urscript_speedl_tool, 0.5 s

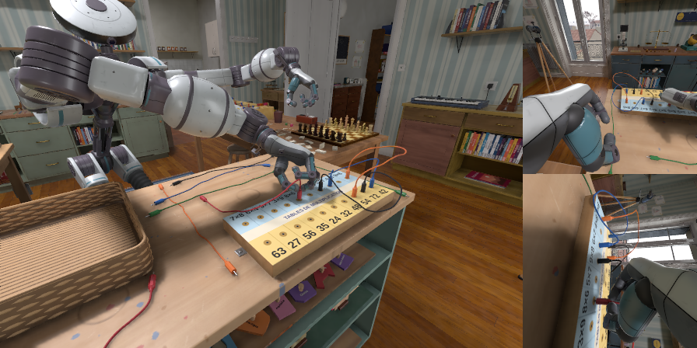R 100 304 556, 8 64 -77, 99 -10 3, 0, tips 23 46 133, 27 69 134, 9 54 85. L 148 147 959, -24 88 -41, -87 -1 49, 11, tips 24 -36 133, 26 -81 135, 8 -55 93. Camera 372, -1 41 91, 100 2 0

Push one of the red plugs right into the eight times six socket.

speedl(in_tool([0.021, -0.002, 0.019, 0.00, 0.00, 0.00]), a=5) # right
rq_move(254) # right
set_thumb([-0.001, 0.003, -0.002]) # right
set_index([0.002, -0.002, 0.000]) # right
set_middle([0.000, 0.000, -0.009]) # right
speedl(in_tool([0.000, 0.000, 0.000, 0.00, 0.00, 0.00]), a=5) # left
rq_move(231) # left
set_thumb([0.000, 0.000, 0.000]) # left
set_index([0.000, 0.000, 0.000]) # left
set_middle([0.000, 0.000, 0.000]) # left
